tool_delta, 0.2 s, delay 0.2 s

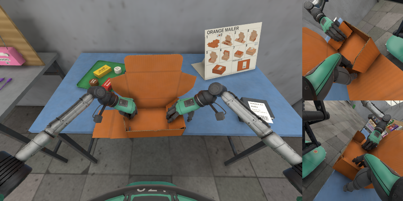R 140 537 318, -6 100 1, -100 -5 -5, 84, tips 15 1 126, 22 100 126, 4 100 125, -13 96 121, -28 97 106. L -109 559 352, 0 99 15, -100 0 2, 0, tips 15 -38 124, 20 -50 125, 5 -50 125, -12 -49 121, -27 -48 109. Base. Head 0 48. Camera 577, 0 77 63, 100 0 0

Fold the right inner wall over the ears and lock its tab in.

R492490500502501500499t500500499i500499500m499499500r500500500l500500500 L503503514499501500500t504469485i499514493m499506497r500504499l500501500 B500500500 E500500
